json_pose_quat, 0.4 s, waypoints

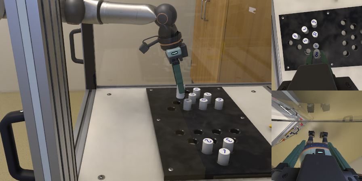R 282 40 392, 0 0 -100, 0 -100 0, 80. L 377 689 92, 17 18 -97, 71 -71 -1, 24. Camera 834 -23 438, -62 68 -39, 74 67 0
{"right": {"position": [0.282, 0.040, 0.392], "rotation": [0.000, -1.000, 0.000, 0.000], "gripper": 0.080}, "left": {"position": [0.377, 0.689, 0.092], "rotation": [0.051, -0.916, -0.381, -0.116], "gripper": 0.024}}

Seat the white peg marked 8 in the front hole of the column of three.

{"left": {"position": [0.480, 0.585, 0.081], "rotation": [0.051, -0.916, -0.381, -0.117], "gripper": 0.000}}
